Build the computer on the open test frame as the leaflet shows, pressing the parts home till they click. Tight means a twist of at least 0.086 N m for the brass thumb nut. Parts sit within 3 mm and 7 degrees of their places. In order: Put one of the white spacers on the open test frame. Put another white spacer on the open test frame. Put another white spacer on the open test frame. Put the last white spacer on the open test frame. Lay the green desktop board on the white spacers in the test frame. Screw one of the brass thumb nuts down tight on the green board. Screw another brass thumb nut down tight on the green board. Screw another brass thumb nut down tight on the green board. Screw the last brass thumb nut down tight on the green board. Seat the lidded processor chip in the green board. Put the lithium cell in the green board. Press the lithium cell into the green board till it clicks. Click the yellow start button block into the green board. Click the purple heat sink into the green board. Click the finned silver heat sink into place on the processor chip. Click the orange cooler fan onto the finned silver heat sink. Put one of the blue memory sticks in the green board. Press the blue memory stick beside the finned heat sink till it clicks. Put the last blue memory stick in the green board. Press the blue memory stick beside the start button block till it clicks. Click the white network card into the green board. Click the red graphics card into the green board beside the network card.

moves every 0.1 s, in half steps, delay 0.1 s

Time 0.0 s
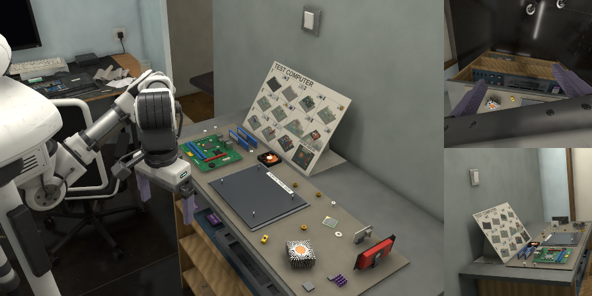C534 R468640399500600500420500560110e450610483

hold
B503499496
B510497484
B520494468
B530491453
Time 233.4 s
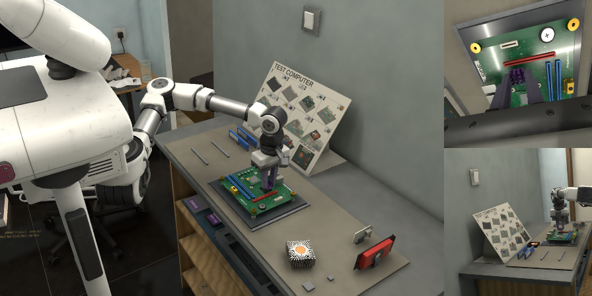C534 R534693486500600500414500449022e451632522

hold
R500500500
hold
hold
R501504498
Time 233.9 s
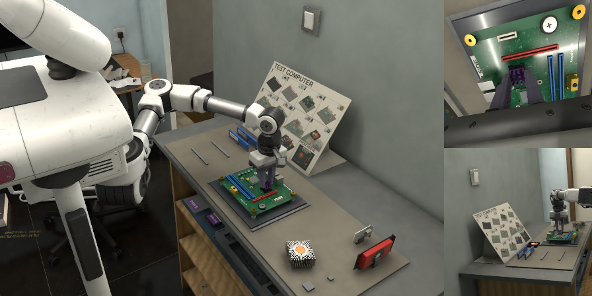C534 R533695488500600500414500449022e449633523

R500508497
R498510499
R500510500
R500508500
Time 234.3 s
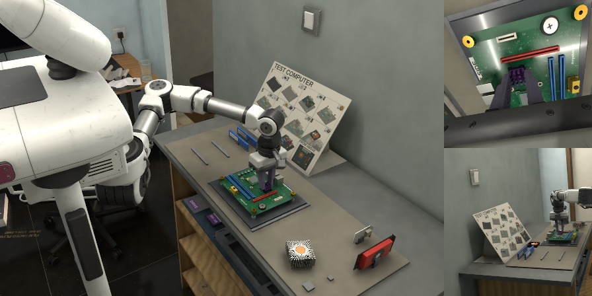C534 R533696488500600500414500449022e449633523

R500506500
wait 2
R500504500
R500508500
R500512500
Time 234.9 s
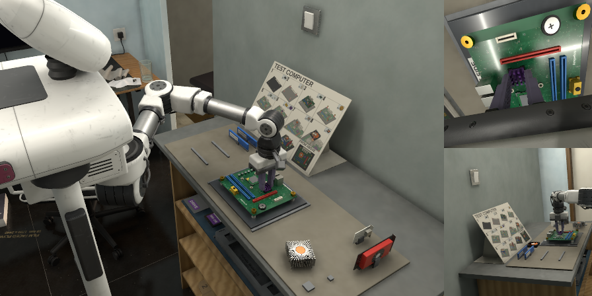C534 R533697488501600500414501449022e449634523

R500518500
R500522500499500502500
R500526500
R500530500
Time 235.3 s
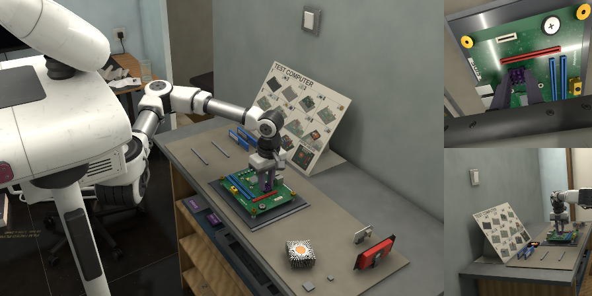C534 R533697488501600500414501449022e450634523

R502502501
hold
hold
hold
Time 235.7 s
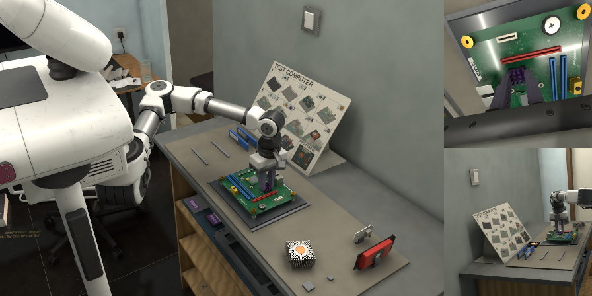C534 R534697488500600500414500449022e450634523

hold
hold
R498504499
R498508499
R498512499
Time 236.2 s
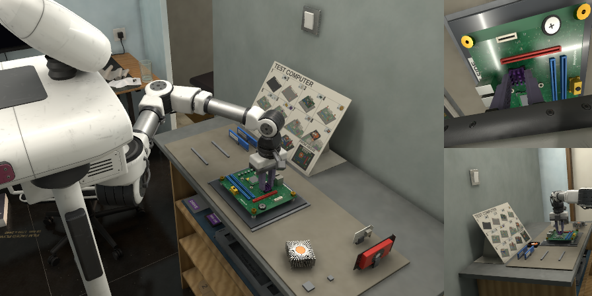C534 R533697488500600500414500449022e450634523

R500516500
R500522500
R500526500
R500530500
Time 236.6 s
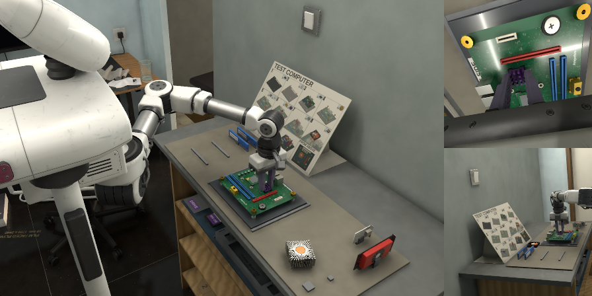C534 R533697488501600500414501449022e450634523

R500534500
R500540500
R500542500
R500544500
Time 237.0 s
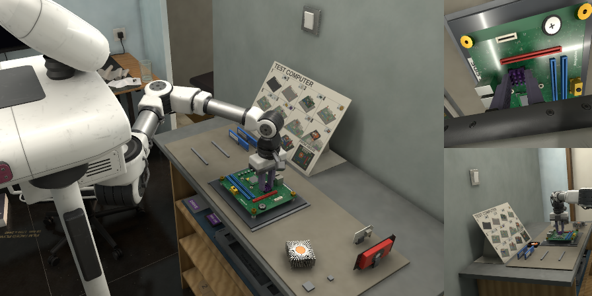C534 R533698488501600500414501449023e450634523

R503504502500500500500
R502504501499500502500
hold
hold
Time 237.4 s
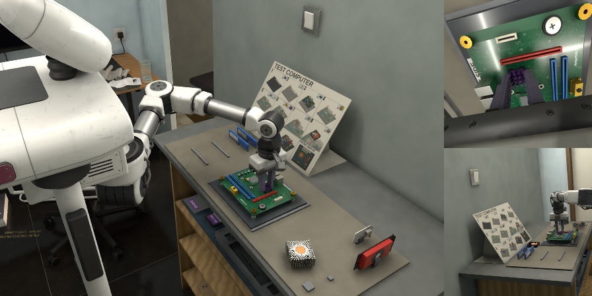C534 R533698488501600500414500449022e449634523

hold
hold
R500500500
hold
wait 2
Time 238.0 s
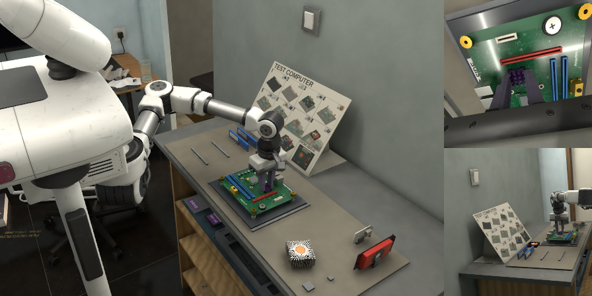C534 R533698488501600500414501449022e449634523

R500500500500500500510
R500500500500500500507
hold
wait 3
R500484500499502502500
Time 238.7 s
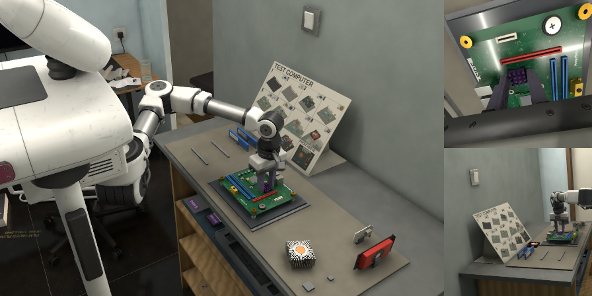C534 R533698488501600500414501449029e449634523

R500464500
R500444500
R502436494
R508448466500506500500
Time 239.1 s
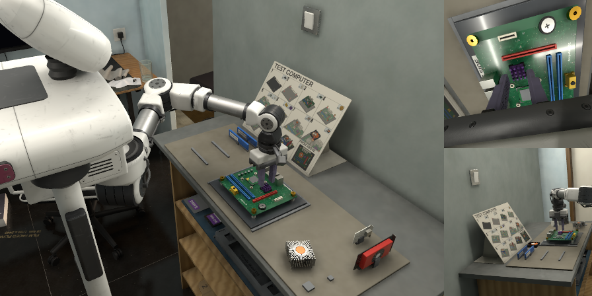C534 R533691488500600499413500450029e449631522

R515470434500514500540
R523488407502520501540
R527494395500522500540
R529498389500522500537
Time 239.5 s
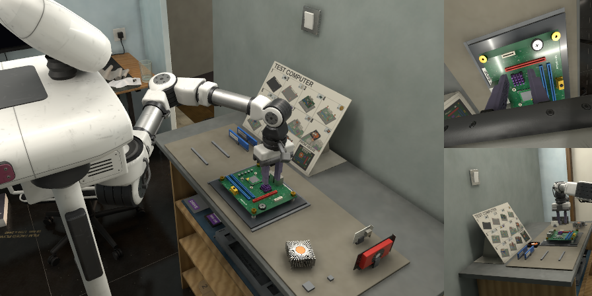C534 R536684476500600500410500457039e457626520

R529500386500522500500
R529502386500524500500
R529504386500524500500
R528506388498524499500
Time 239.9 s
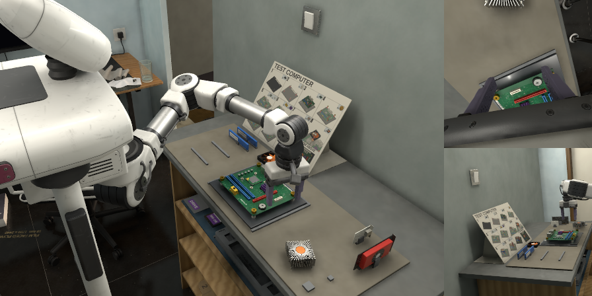C534 R542683452500600500404500473076e474625513

R528512391498522499500
R525520401500520500500
R521528416500518500500
R514530445498512499500
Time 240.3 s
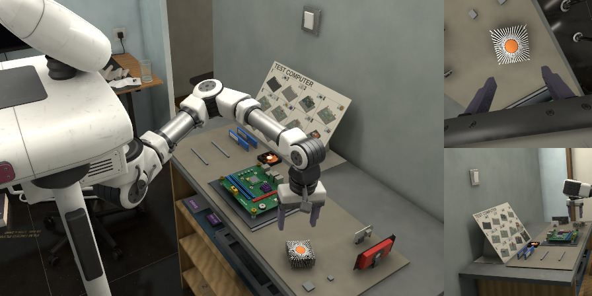C534 R547686430500600500401500489076e492625501

R506528472
R502518491
R500508497500500500500
hold
